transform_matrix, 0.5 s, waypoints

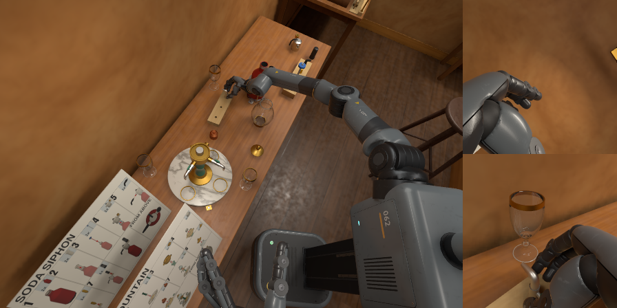R 533 -718 61, 49 13 -86, 24 -97 -1, 30, tips 17 24 123, 26 71 124, 6 71 124, -13 40 66. L 478 53 616, 20 -98 6, -98 -20 -2, 96, tips 17 13 122, 29 -106 123, 6 -107 125, -18 -107 121. Base. Camera 537 83 1012, -5 -44 -90, -99 -9 10
right matrix: 0.841 0.238 0.485 0.533 0.201 -0.971 0.128 -0.718 0.502 -0.010 -0.865 0.061; gripper: 0.030; thumb: 0.017 0.024 0.123; index: 0.026 0.071 0.124; middle: 0.006 0.071 0.124; ring: -0.013 0.040 0.066
left matrix: -0.028 -0.980 0.199 0.478 0.060 -0.200 -0.978 0.053 0.998 -0.015 0.065 0.616; gripper: 0.096; thumb: 0.017 0.013 0.122; index: 0.029 -0.106 0.123; middle: 0.006 -0.107 0.125; ring: -0.018 -0.107 0.121
base: 0.000 0.000 0.000

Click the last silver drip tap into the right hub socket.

right matrix: 0.841 0.236 0.488 0.538 0.202 -0.972 0.121 -0.717 0.502 -0.003 -0.865 0.053; gripper: 0.015; thumb: 0.018 0.037 0.120; index: 0.025 0.064 0.123; middle: 0.006 0.064 0.123; ring: -0.013 0.041 0.065
left matrix: -0.029 -0.980 0.198 0.477 0.062 -0.199 -0.978 0.054 0.998 -0.016 0.067 0.617
